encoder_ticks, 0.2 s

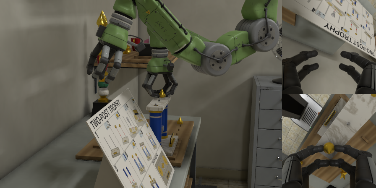R joints -34 -15 61 68 117 152 112, 409 28 948, 0 0 -100, 78 63 0, 20, tips 19 -18 131, 18 19 131, -18 6 126, -18 -6 125. L joints 34 1 54 80 125 144 30, 507 471 1084, 35 19 -92, -49 87 -1, 54, tips 18 35 134, 18 -35 134, -18 -34 134, -18 35 134. Torso joints 775. Base. Camera 157 1587 1270, 20 -96 -19, -98 -20 0
1657,1881,2742,2819,3376,3774,3322,20,19,-18,131,18,19,131,-18,6,126,-18,-6,125,2430,2061,2658,2960,3466,3691,2389,54,18,35,134,18,-35,134,-18,-34,134,-18,35,134,775,0,0,2048

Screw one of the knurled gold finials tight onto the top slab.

1654,1864,2741,2850,3348,3806,3627,5,18,-5,124,17,-2,119,-18,0,122,-18,0,122,2429,2062,2667,2953,3461,3697,2385,54,18,35,134,18,-35,134,-18,-34,133,-18,34,134,771,0,0,2048
